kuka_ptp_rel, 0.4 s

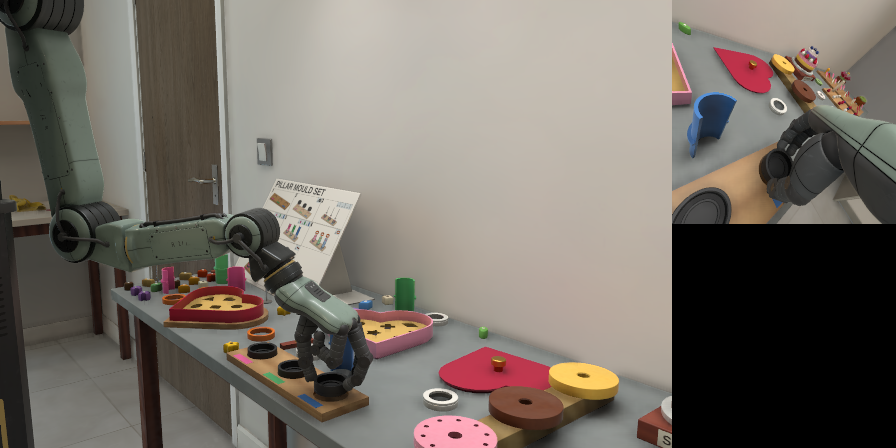R joints 79 4 96 1 -63 -2, 208 -517 848, 0 0 -100, 22 -97 0, 49, tips 19 21 149, 31 89 150, 8 90 150, -13 51 67. Torso joints 745. Base. Camera -575 -1049 1262, 82 55 -17, 55 -83 -1

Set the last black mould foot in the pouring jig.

PTP_REL {A1 -0.13, A2 -0.14, A3 -1.76, A4 -0.07, A5 1.90, A6 0.09}
GRIP(33.8)
